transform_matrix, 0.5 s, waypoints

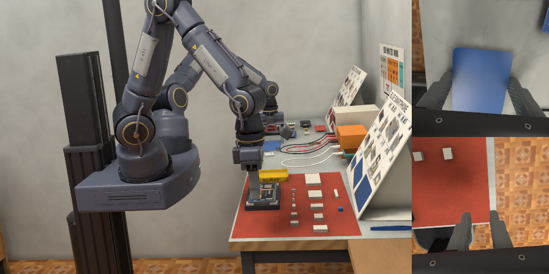R 389 -333 892, 0 0 -100, 0 -100 0, 24. L 398 584 795, 0 0 -100, 100 0 0, 75. Base. Camera 486 -1441 1286, -18 96 -22, 98 16 -10
right matrix: 1.000 0.001 0.002 0.389 0.001 -1.000 0.003 -0.333 0.002 -0.003 -1.000 0.892; gripper: 0.024
left matrix: 0.001 1.000 -0.003 0.398 1.000 -0.001 -0.001 0.584 -0.001 -0.003 -1.000 0.795; gripper: 0.075
base: 0.000 0.000 0.000

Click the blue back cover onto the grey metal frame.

right matrix: 1.000 0.001 0.002 0.389 0.001 -1.000 0.004 -0.333 0.002 -0.004 -1.000 0.892
left matrix: 0.001 1.000 -0.002 0.378 1.000 -0.001 -0.001 0.584 -0.001 -0.002 -1.000 0.814; gripper: 0.073
